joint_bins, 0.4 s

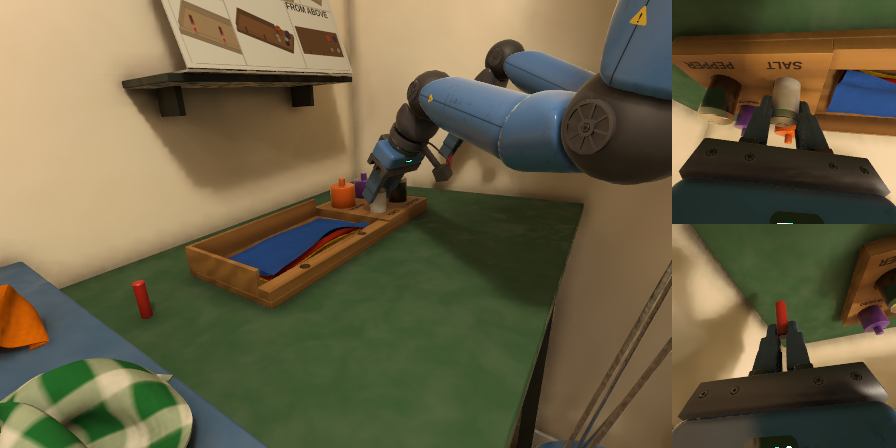R joints 19 -3 119 7 -85 -13, 497 -330 117, 52 -4 -85, 8 100 0, 13. L joints -37 11 91 -14 -68 24, 543 -74 67, 57 -15 -81, 25 97 0, 33. Torso joints 683. Base. Camera 170 531 249, 59 -74 -33, -79 -61 -6

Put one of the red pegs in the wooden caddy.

128 128 129 128 128 128 21 128 127 130 128 127 128 127 128 128 128 128
